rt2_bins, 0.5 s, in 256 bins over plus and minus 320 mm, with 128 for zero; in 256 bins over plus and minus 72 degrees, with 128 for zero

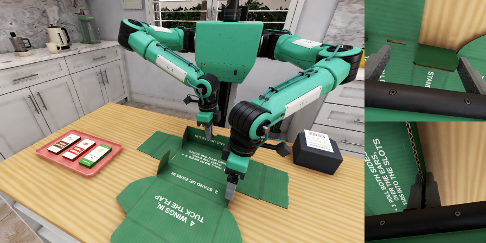R 554 34 53, 3 13 -99, -99 13 -1, 3. L 744 151 57, 1 0 -100, 99 -13 1, 101. Base. Camera 1108 124 471, -79 -29 -53, -35 94 0

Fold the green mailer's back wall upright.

0 128 128 128 128 128 128 255 106 131 141 128 128 128 37 128 128 128
